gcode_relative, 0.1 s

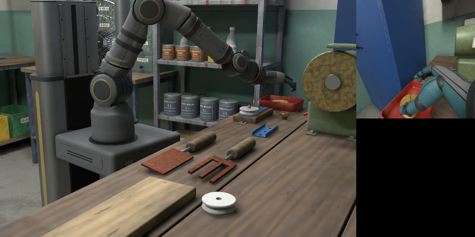R 370 461 71, -21 78 -59, 94 34 11, 69, tips 12 -1 104, 18 80 105, 4 81 105. Base. Camera 1025 -797 312, -64 73 -25, 75 66 0

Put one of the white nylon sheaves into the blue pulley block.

G91 G1 X7.4 Y-20.7 Z1.2 A-0.2 B0.2 C-1.8 S68.7
